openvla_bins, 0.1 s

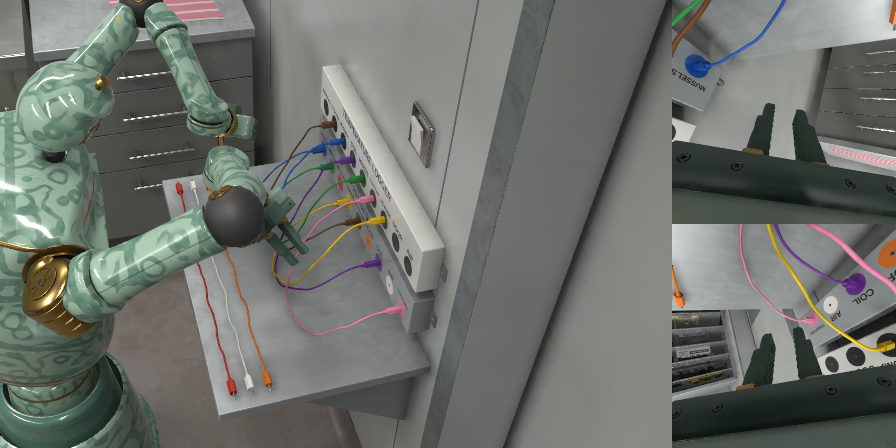R -75 57 1531, 61 75 25, 58 -64 50, 22. L -205 -208 1829, 27 5 96, -95 -17 27, 22. Base. Camera 1269, 5 -72 -69

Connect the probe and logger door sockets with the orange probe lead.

126 145 120 125 136 140 52 120 136 133 130 116 120 52 128 128 128
